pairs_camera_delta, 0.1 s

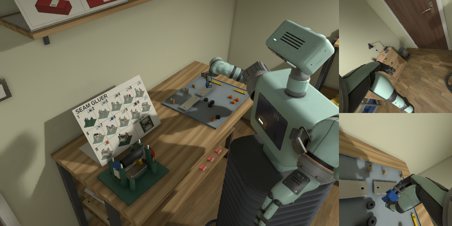R 237 -174 1644, 0 79 61, -9 -61 79, 20, tips 13 22 105, 17 54 105, 4 54 105. L 224 209 575, 0 79 61, 84 -33 43, 81, tips 13 10 103, 18 -89 104, 3 -90 105. Base. Camera 992, 0 -79 -61

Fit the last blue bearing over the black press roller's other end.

R: position x=-33 y=+11 z=-30 rotation rx=+0.0 ry=-7.5 rz=-5.8 grip=-15 thumb thumb_x=+1 thumb_y=+19 thumb_z=-6 index index_x=+0 index_y=-12 index_z=-4 middle middle_x=+0 middle_y=-7 middle_z=-3 | L: position x=+0 y=+0 z=+0 rotation rx=+0.1 ry=+0.0 rz=+0.0 | base forward=+0 left=+0 turn_left=+0.0
